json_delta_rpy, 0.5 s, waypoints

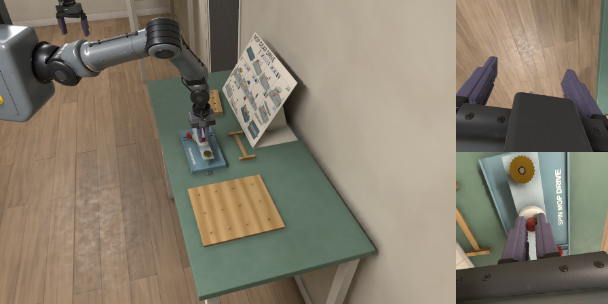R 231 -615 106, 0 -1 -100, -45 89 -1, 16. L 529 20 371, 0 0 -100, 0 -100 0, 94. Base. Camera -937 -936 1067, 75 14 -65, 18 -98 0

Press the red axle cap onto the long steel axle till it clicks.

{"right": {"position": {"x": 0.0, "y": -0.1, "z": 0.0}, "rotation": {"roll": 0.0, "pitch": -0.1, "yaw": 0.0}, "grip": 0.53}, "left": {"position": {"x": 0.1, "y": -0.1, "z": 0.1}}, "base": {"forward": 0.0, "left": -0.1, "turn_left": 0.0}}
